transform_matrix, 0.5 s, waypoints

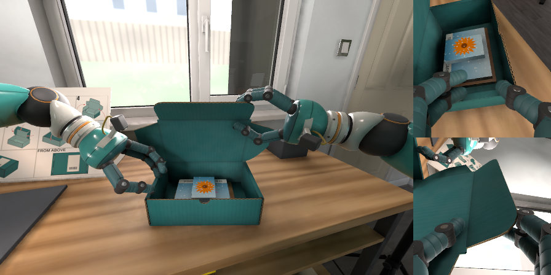R 530 -77 1001, 34 94 8, -23 0 97, 41, tips 0 -29 146, 12 29 147, -12 28 147. L 488 114 869, 1 -75 -66, -97 14 -17, 33, tips 0 25 145, 12 -25 146, -12 -26 147. Base. Head 0 20. Camera 200 -1 1071, 94 0 -35, 0 -100 0
right matrix: -0.912 -0.230 0.338 0.530 0.347 0.002 0.938 -0.077 -0.217 0.973 0.078 1.001; gripper: 0.041; thumb: 0.000 -0.029 0.146; index: 0.012 0.029 0.147; middle: -0.012 0.028 0.147
left matrix: -0.222 -0.975 0.011 0.488 -0.646 0.139 -0.751 0.114 0.730 -0.174 -0.660 0.869; gripper: 0.033; thumb: 0.000 0.025 0.145; index: 0.012 -0.025 0.146; middle: -0.012 -0.026 0.147
base: 0.000 0.000 0.000
head: -0.003 0.357

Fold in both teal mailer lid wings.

right matrix: -0.712 -0.586 0.387 0.516 0.477 0.000 0.879 -0.075 -0.515 0.810 0.280 0.986; index: 0.012 0.028 0.146
left matrix: -0.231 -0.973 0.016 0.488 -0.652 0.142 -0.745 0.116 0.722 -0.182 -0.667 0.863; gripper: 0.037; thumb: 0.000 0.028 0.146
